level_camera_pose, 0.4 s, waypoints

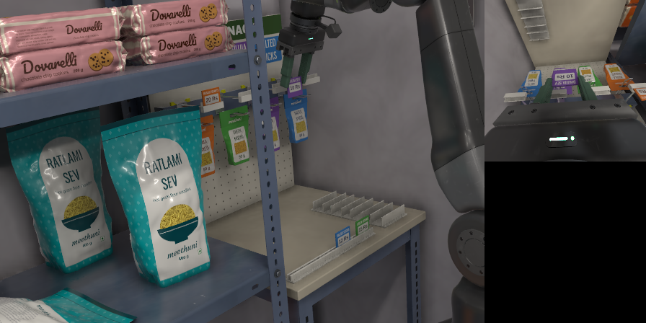R 101 190 1332, -23 94 23, -71 0 -70, 49. Base. Camera 547, -3 27 96, 99 10 0
R525547583477594523429500430049 B500500500

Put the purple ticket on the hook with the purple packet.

R521539598477594524428500430047
